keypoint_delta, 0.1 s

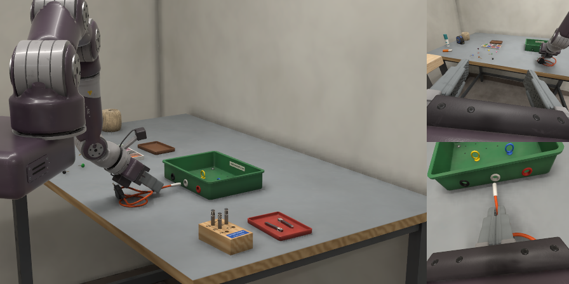R -147 568 1719, 63 62 47, 58 2 -81, 4. L -660 418 1577, 65 7 76, 74 17 -65, 94. Base. Camera 595, 0 26 97, 100 0 0

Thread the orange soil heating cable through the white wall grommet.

R503501496503498497498498504 L500500500500500500499500500 B500500500
